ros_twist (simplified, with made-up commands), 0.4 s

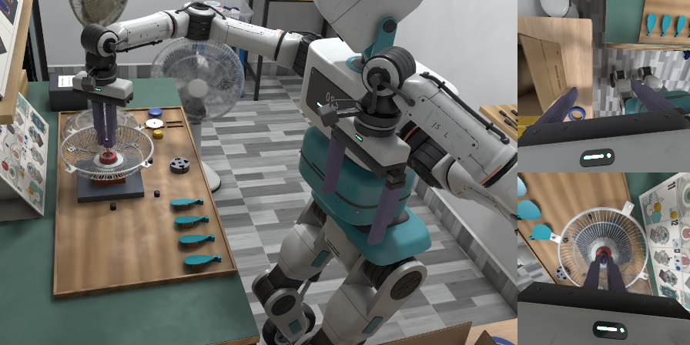R 562 -319 138, 0 -1 -100, 76 -65 0, 16. L 281 279 307, 0 0 -100, 0 -100 0, 128. Base. Camera 788 803 865, -42 -70 -58, -89 45 10

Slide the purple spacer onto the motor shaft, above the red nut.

right_twist: {linear: {x: 0.000, y: 0.002, z: -0.057}, angular: {x: 0.00, y: 0.00, z: 0.00}}
right_gripper: {position: 0.000}
left_twist: {linear: {x: 0.000, y: 0.000, z: 0.000}, angular: {x: 0.00, y: 0.00, z: 0.00}}
left_gripper: {position: 0.128}
cmd_vel: {linear: {x: 0.000, y: 0.000}, angular: {z: 0.000}}
